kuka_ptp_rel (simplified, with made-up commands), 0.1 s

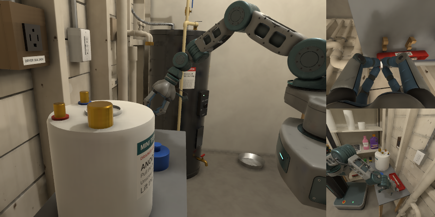R joints 74 -51 55 79 -28 24 -71, 655 -234 103, 43 28 -86, 33 84 44, 14, tips 0 -14 154, 17 0 155, 0 19 155, -16 0 154. Torso joints 583. Camera 262 591 399, 36 -89 -29, -92 -38 4

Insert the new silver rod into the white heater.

PTP_REL {A1 1.55, A2 -2.98, A3 -2.95, A4 3.04, A5 0.89, A6 -1.91, A7 -1.51}
GRIP(0.0)
